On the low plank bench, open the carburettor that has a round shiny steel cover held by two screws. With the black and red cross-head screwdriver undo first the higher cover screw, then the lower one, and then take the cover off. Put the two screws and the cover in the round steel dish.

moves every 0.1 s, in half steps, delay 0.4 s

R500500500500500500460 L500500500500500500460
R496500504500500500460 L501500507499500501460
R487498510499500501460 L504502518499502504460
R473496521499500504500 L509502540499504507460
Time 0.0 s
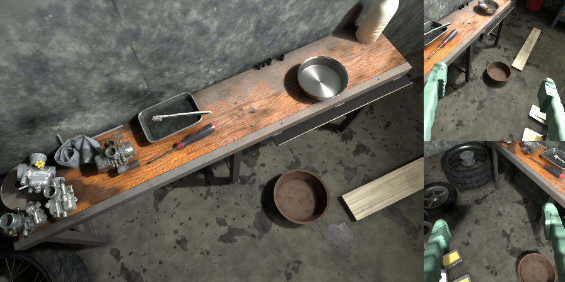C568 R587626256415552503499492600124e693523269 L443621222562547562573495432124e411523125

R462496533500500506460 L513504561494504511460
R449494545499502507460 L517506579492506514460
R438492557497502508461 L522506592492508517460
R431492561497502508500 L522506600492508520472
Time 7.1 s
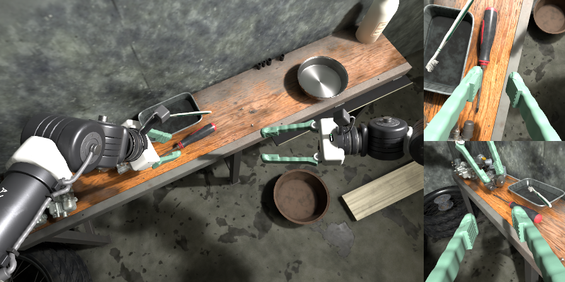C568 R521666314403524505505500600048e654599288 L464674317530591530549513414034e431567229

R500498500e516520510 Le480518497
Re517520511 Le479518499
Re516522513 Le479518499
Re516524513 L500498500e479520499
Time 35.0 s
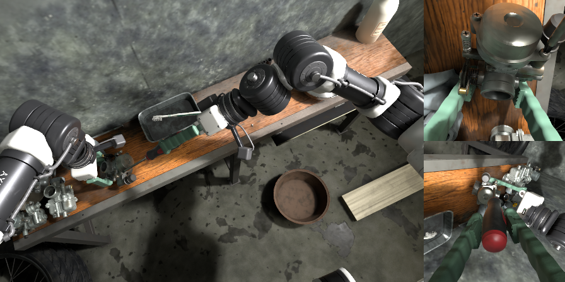C568 R466657312420558482465432436027e592645325 L414698307496600501522502402042e410594239

R483520492557458511500
R484520493564452512500
R484522493565452511500
R484522493542470508500
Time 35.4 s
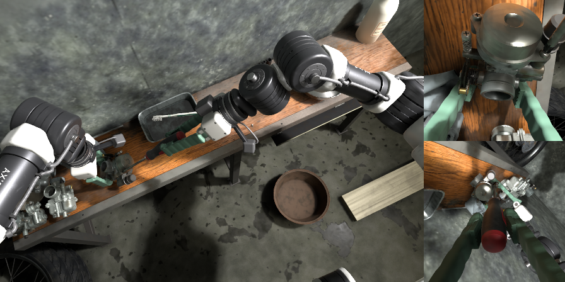C568 R466657312420557482490458410026e594642327 L414698307496600500520501402042e411594240

R483520494516488501500
hold
hold
R489518494
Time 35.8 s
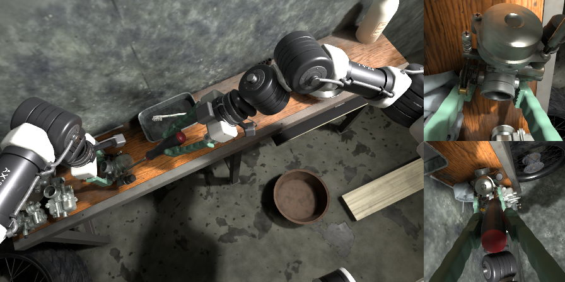C568 R466657312420558482523502403026e596638329 L414698307496600500520501402042e411594240

R493516496
R497512497
R501506499
R503504500
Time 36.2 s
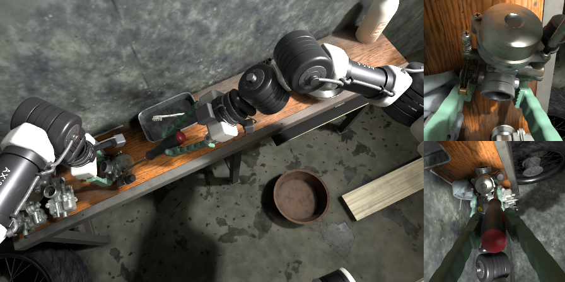C568 R466657312421558482526505403026e596637329 L414698307496600500520500402042e411594240

R503502500506496500500
R501504499533476507500
R500502500561452512500e507470510
R500502500575442515500
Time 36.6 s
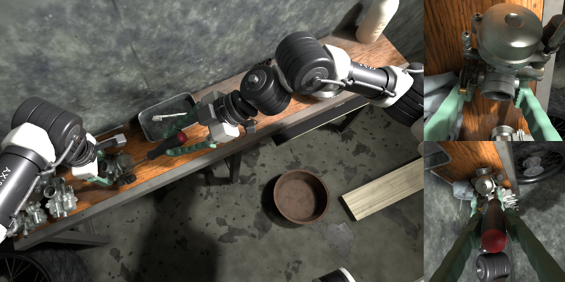C568 R466657312420558482525505403026e597637329 L414698307496600500521500402042e411594240

R499502499578442515500
R500504500579442517500
R499504501579442517500
R499504501578444515500e506462508
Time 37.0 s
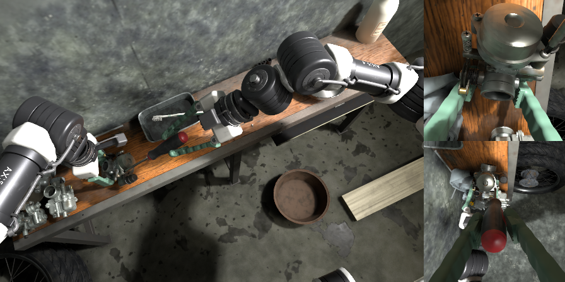C568 R467657312420558482545536418026e598635330 L415698307496600499521500402042e411594240

R499504501578444515500
R499504501579444517500
R499504501579444517500
R499504501579444517500
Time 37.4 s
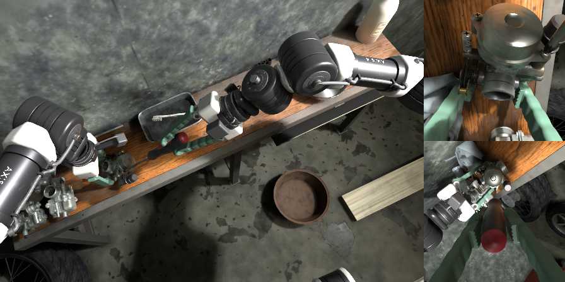C568 R467657312420557481560577478026e601629332 L415698307496600499521500402042e412594240

R499502501579444517500
R499502501581444518500e499460504
R496502501584444518500
R497502503584442518500
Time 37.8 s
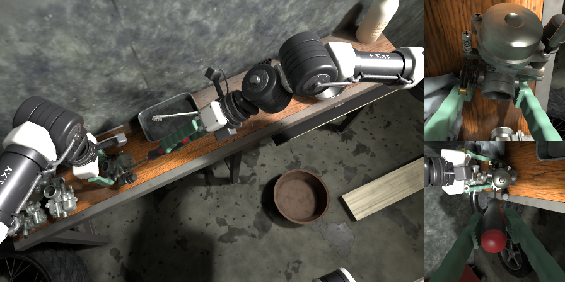C568 R467657311420557481547579541026e602622333 L415698307496600499521500402042e412594240

R497502503582442519500
R497502503582442519500
R496502501585442519500e500458500
R499500501568452517500
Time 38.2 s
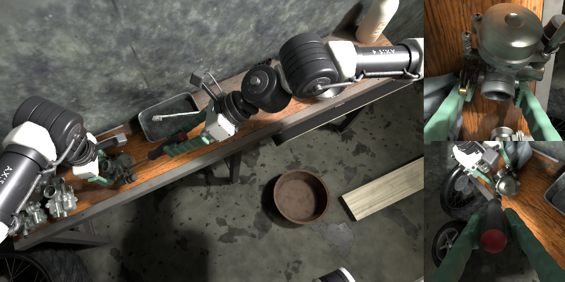C568 R467657311421558481501533594026e603615334 L415698307497600499521500402042e412594241

R501496501534476508500
R506492503
R510490504
R508492503484512496500
